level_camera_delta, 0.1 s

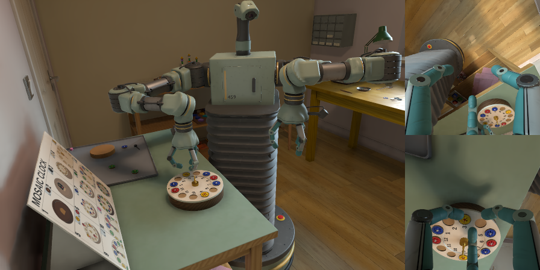R -86 513 916, 0 100 -1, 100 0 3, 35, tips 0 -26 132, 22 13 133, -22 13 132. L 267 421 861, 0 100 0, 24 0 -97, 80, tips 0 48 147, 42 -24 147, -41 -24 146. Base. Camera 1368, -2 39 92, 100 6 0

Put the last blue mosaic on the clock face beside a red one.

R429500547502504500501t500500500i500500500m500500500 L500500500500500500501t500500500i500500500m500501500 B500500500
